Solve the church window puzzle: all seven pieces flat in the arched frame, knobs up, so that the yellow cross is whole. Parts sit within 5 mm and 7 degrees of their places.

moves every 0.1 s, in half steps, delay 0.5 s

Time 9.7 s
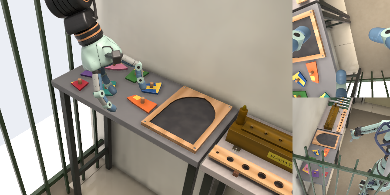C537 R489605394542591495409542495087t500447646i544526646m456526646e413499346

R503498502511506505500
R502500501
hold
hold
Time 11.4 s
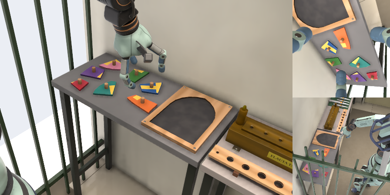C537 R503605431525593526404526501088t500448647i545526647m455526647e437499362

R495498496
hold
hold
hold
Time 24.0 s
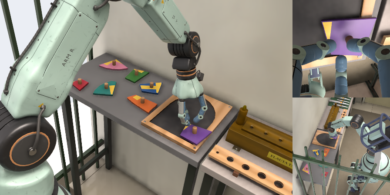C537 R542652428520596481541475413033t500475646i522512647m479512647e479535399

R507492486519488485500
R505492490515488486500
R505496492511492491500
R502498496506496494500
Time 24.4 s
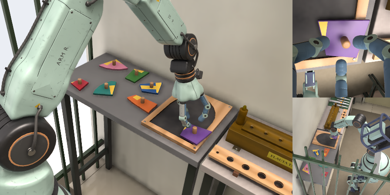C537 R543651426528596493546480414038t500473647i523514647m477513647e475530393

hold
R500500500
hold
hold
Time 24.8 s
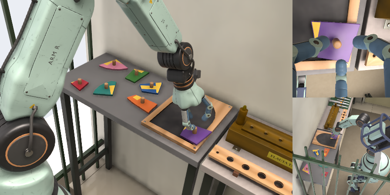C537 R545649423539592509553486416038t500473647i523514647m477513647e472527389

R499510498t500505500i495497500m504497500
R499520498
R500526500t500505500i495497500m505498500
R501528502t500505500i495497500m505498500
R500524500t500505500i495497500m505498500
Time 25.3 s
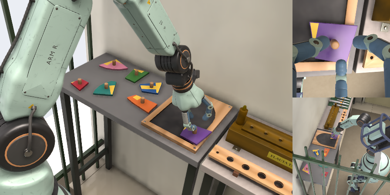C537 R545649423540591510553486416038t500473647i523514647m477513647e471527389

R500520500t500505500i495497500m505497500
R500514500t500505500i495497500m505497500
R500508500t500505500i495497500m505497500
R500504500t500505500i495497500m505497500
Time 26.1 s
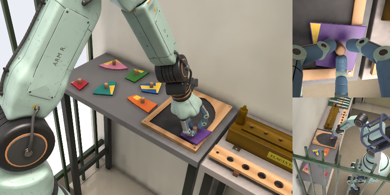C537 R545657423540591510553486416014t500485647i513507647m487508647e476530392

Ri484491490m515491491
hold
hold
R500492500
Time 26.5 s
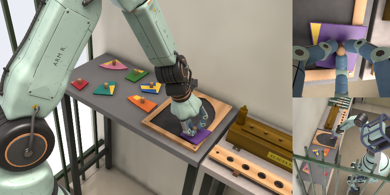C537 R545658423540591510553486416011t500486646i511506647m489507646e476530392

R500482500501498502500
R498470501502496503500
R495462503502494506500
R491470508502488513500
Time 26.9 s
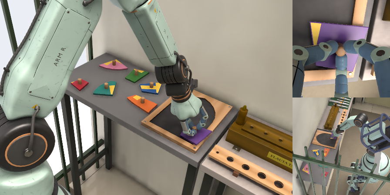C537 R545658423540591510553486416010t500486646i511506646m489507646e477530392

R486486512504482517500
R487504513504484517500
R490514511503488512500
R494512506502492506500
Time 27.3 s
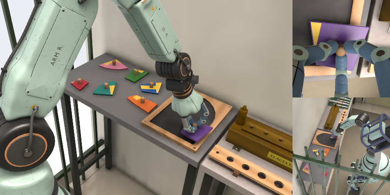C537 R544651424536592512556489418010t500487646i511506646m489507646e473528389

hold
R500500500
hold
hold
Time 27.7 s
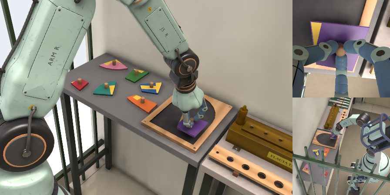C537 R542652426525595517565497424010t500487646i511506646m489507646e474528389

R501506502499500503500
R501512502498498504500
R503518501
R500518500499498503500
R500516500
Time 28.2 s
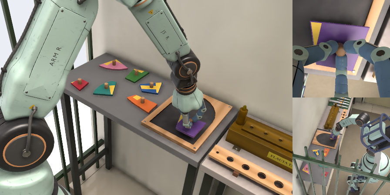C537 R541652426524595518566497425010t500487646i511506646m489507646e475528389

R500516500500500500500
R500514500
R499508498i485490491
R500506493
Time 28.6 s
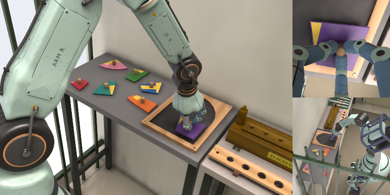C537 R542656427522596517567498426010t500487646i511506646m489507646e478530390

R501504490
hold
R501500497
hold
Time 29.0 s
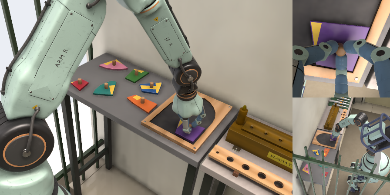C537 R542659427522596517567498426010t500487646i511506646m489507646e479531391

hold
Rt500509496i489492494m511493494
R500498500t500503499i496497498m504497498
R500492500t500499500i501500500m499500500
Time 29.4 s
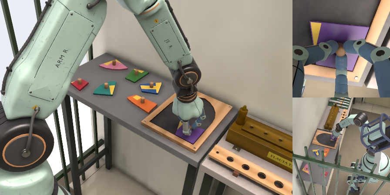C537 R542659425522596517567498426010t500486646i511506646m489507646e480531391

R500486500t500497500i503502500m497502500
R500474500t500495499i504502499m496503499
R498462501t500487500i512507500m489507500
R493456504500496500500t500490500i510506500m490506500
R482456512498490501500m493504501
R460464526497482499500t500499500
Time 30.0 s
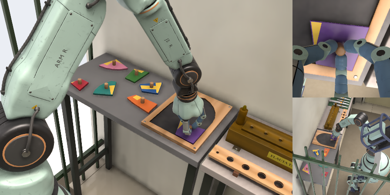C537 R542657425522596517567498426015t500484646i513507647m487508646e479531391

R440476539496472501500
R418488554496460501500
R403496564497454499500
R393500567497450499500
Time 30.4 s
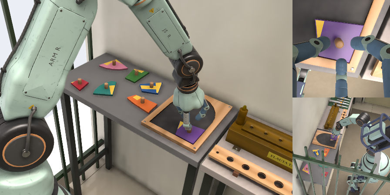C537 R540649426521596518570498428036t500473646i522513646m477513646e473527388

R393500567498450501500
R395500569498450501500
R396500568500450500500
R392500568502450499500
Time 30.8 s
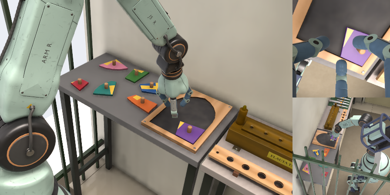C537 R523645437517597520586495450038t500473646i523513646m477514647e465524387

R393500567502450499500
R393502567502450499500
R393502567503450498500
R392500568505448497500
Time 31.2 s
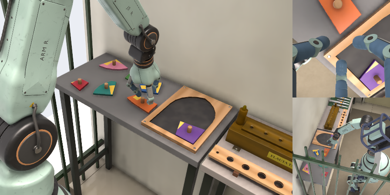C537 R500645452510597523599494485038t500473646i523513646m477514647e459522389

R395500569506450498500
R393504567506450498500
R395506566508450497500
R405516560508456497500
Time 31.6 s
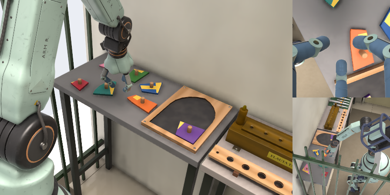C537 R477645466503596526597491522038t500473646i523513646m477514647e455523393

R423524550508464497500
R445526536506474498500
R465522523504484499500
R483512511
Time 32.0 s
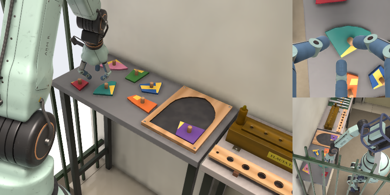C537 R451646482494595530579486559038t500473646i523513646m477514647e452526401

R495504503500498500500
hold
hold
R502510499t500504500i496498500m505497500
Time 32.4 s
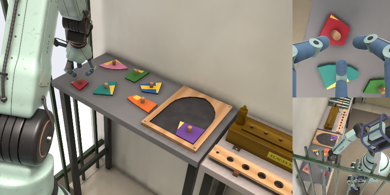C537 R441651489491594532568483571038t500473646i523513646m477514647e449530409

R502522499
R502530499t500504500i496498500
R502532499t500504500i496498500m505497499
R500528500t500504500i496498500m505497499
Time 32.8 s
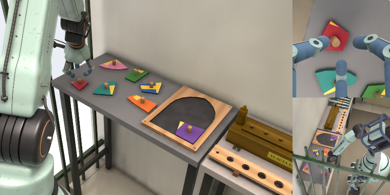C537 R440651489491594532568483572038t500473646i523513646m477514647e449530409

R500522500t500504500i496498500m504497500
R500516500t500504500i496498500m503498500
R500510500t500504500i496498500m503498500
Rt500504500i496497500m504498500
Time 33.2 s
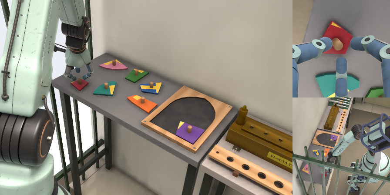C537 R441657489490594532568483572027t500478646i519511646m482511647e449533413

R500502500t500504500i496497500m504498500
Rt500504500i500499500m499500500
Rt500501500i498499499m501499499
Rt500504498i492496496m507496496
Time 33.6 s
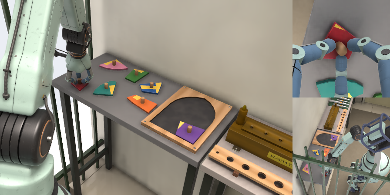C537 R441661489491594532568483571016t500484646i514508647m487508646e449534415

Rt500508495i486492492m514492492
Rt500508496m513493494
Ri488493493
R500498500t500508496i487493493
R500492500m512493493
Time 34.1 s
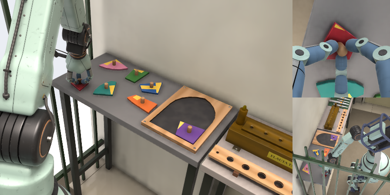C537 R441661489491594532568483572012t500487646i513507647m488507646e449535415

R502484499
R508470497500504500500t500509496
R519458492500508500500i487493493m513493493
R538456482500516500500t500509495i486493492m513493492
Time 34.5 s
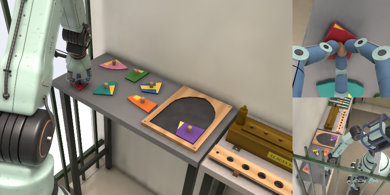C537 R441661489491594532568483572010t500487646i512507646m489506646e449535415

R561458472500524500500t500510495m514493492
R582464461500534500500
R598470453497540499500t500511494i485492491m515492491
R602484452497542499500i484492491m516491490
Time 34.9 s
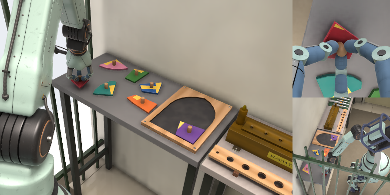C537 R444654488492594532571483568010t500487646i512506646m489506646e449531411

R604496454497542499500
R605500453497544499500
R605500453497544499500
R604502451497542499500
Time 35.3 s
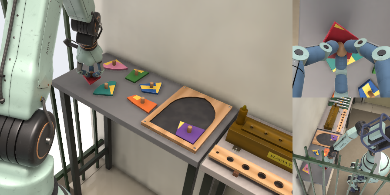C537 R463646479500595533586483548010t500487646i512507646m489506646e453526400

R606502450497542499500
R606502450497544499500
R604500451497544499500
R607500452497544499500
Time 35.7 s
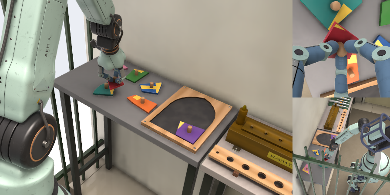C537 R485646469510595530597485518010t500487646i512507646m489506646e456524395

R607502452497542499500
R605502453499542498500
R605502453500544500500
R605506453498544501500
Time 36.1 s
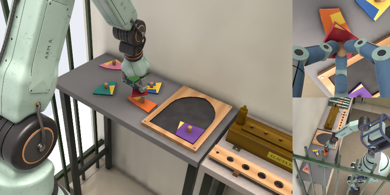C537 R508646458518595524598485486010t500487646i512507646m489506646e461525393

R605512453497542499500
R591520457497538499500
R577526464500532500500
R554526477500522500500
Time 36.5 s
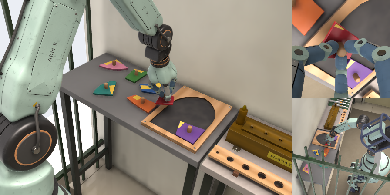C537 R528646449523596518590486460010t500487646i512507646m489506646e468527394

R533522485499514498500
R514512493
R506502498499502498500
hold
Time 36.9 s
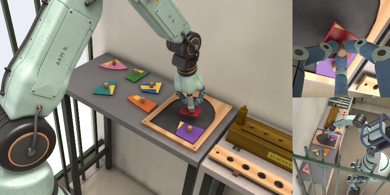C537 R549651438525596510574487434010t500487646i512507646m489506646e479533396

hold
R500508500
R501514502498502501500
R501518502497502502500
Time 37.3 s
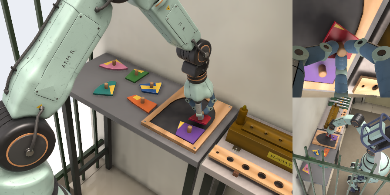C537 R552653437527596508571486431010t500487646i512507646m489506646e482535397

R501518502
R501516502
R500514500
R500512500
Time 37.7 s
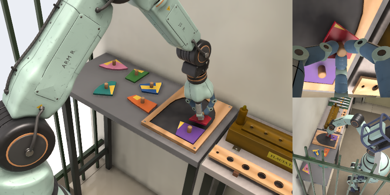C537 R553654437526596507571486431010t500487646i512507646m489506646e483536398

R500510500
R499508498
R499504496
R499502496
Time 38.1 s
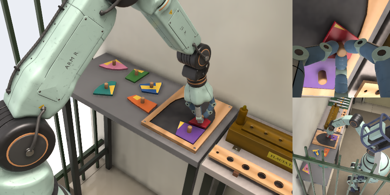C537 R553658437526596506571485431010t500487646i512507646m489506646e484538399

hold
hold
R499500498t500506497i492496496m508495495
R501498497t500500501i499500500m501500500
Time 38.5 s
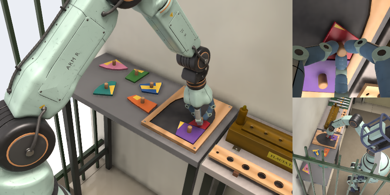C537 R553659437526596506571485431010t500487646i512507646m489506646e485539399

R502494499t500498500i502501500m498501500
R500486500t500496500i503502500m497502500
R500474500t500489499i509505499m490506499
R498462501t500488500i510506500m488507500
R493456504t500492500m491505500
R483456511501500502500t500497501
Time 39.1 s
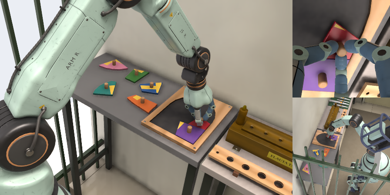C537 R553659437526596506571485431013t500485647i513507647m488507647e485538399

R463466520503500505500
R441474531506498506500
R421486544506498506500
R407496551507498507500
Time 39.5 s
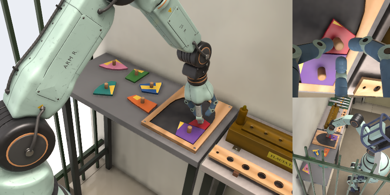C537 R552653437526596506571485431033t500475646i521512646m479512646e481535397

R400500556510498508500
R400500556511498510500
R400500556511498510500
R402500555510496508500
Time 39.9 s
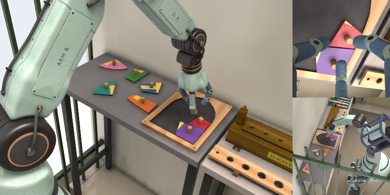C537 R543646442523597509572489431038t500473647i524514646m476514646e474530395

R399500554508496509500
R400500556511498510500
R397500555511498510500
R401500553510498508500
